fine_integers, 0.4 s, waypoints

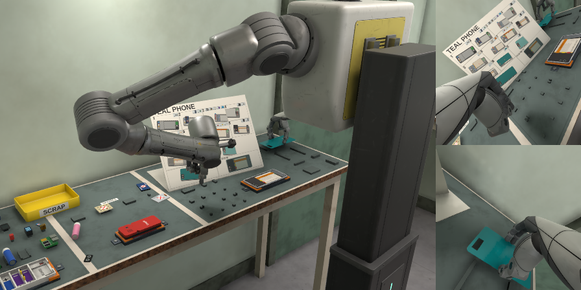R 589 -435 51, 2 0 -100, 100 -3 2, 56, tips 13 16 134, 26 87 136, 7 90 136, -11 45 62. L 411 145 98, 0 0 -100, -89 45 0, 0, tips 23 -48 87, 19 -52 135, 6 -47 80, -11 -43 72. Base. Camera -518 901 697, 69 -62 -37, -66 -75 2
58913,-43526,5105,22399,21744,214,5613,1295,1626,13400,2563,8723,13552,705,8996,13551,-1068,4484,6151,41087,14475,9758,16397,-26737,-10,0,2255,-4793,8658,1853,-5181,13455,631,-4656,8048,-1068,-4325,7164,0,0,0

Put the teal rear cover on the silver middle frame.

49510,-42032,4985,22468,21810,244,4141,1360,2413,13303,2477,8400,13524,680,8559,13415,-1068,4584,6051,41035,14430,9783,16398,-26740,-16,0,2285,-4839,8744,1842,-5244,13457,629,-4657,8040,-1076,-4356,7179,7,0,-1
